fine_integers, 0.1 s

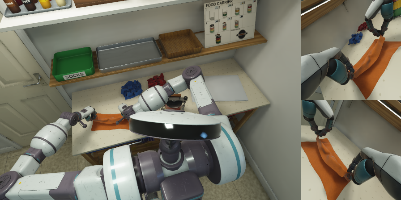R 581 143 893, 9 -2 -100, 97 22 9, 0, tips 22 51 152, 30 68 154, 6 65 152. L 626 385 893, 10 -2 -99, -79 61 -9, 0, tips 21 -54 150, 30 -68 153, 6 -67 152. Base. Camera -127 113 2036, 56 -14 -81, -27 -96 -2
58063,14251,89343,19043,23856,616,0,2221,5092,15183,2999,6824,15425,579,6506,15186,62608,38517,89303,-13524,27428,-929,0,2071,-5426,15008,3020,-6828,15347,612,-6681,15224,0,0,0

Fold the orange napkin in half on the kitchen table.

56630,14622,87837,19311,24193,320,0,2394,7156,14349,2910,5202,14732,640,6246,15067,60873,38982,87696,-13686,27761,-471,0,2368,-6987,14326,2927,-5427,14763,650,-6392,15055,0,-25,-1
